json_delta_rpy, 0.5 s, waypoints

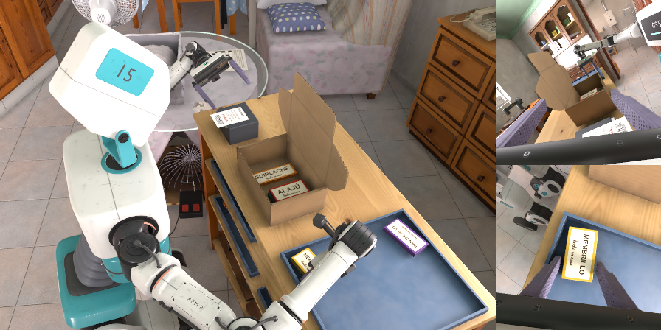R 460 -357 874, -6 31 -95, 98 20 0, 71. L 456 267 1027, 14 -99 -7, -91 -10 -40, 128. Base. Camera 66 -832 1856, 27 65 -71, 92 -38 0

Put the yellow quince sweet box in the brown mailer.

{"right": {"position": {"x": 0.1, "y": 0.1, "z": 4.5}, "grip": 0.38}, "base": {"forward": -0.1, "left": 0.1, "turn_left": 0.0}}
